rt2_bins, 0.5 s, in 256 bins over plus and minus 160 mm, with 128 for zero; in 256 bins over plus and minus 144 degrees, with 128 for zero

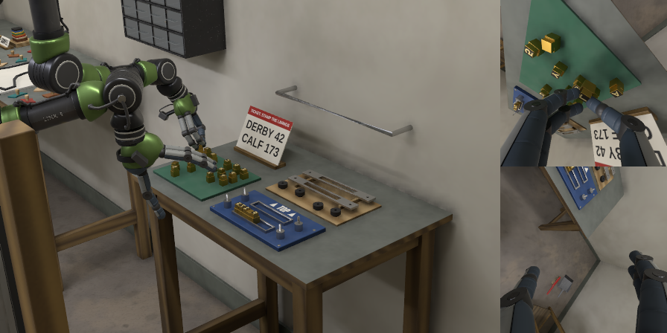R 361 -230 229, 67 -2 -74, 74 -2 67, 126, tips 0 -75 146, 12 74 147, -12 74 147. L 425 414 64, 30 -40 -86, 44 86 -25, 5, tips 0 12 145, 12 -13 147, -12 -7 145. Base. Camera 348 -1615 888, 10 91 -41, 99 -13 -4

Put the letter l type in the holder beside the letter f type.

0 128 128 128 128 128 128 0 128 128 128 128 128 128 128 128 128 152 43 135 129 129 126 255 128 128 128 128 128 128 128 128 128 128 128 128
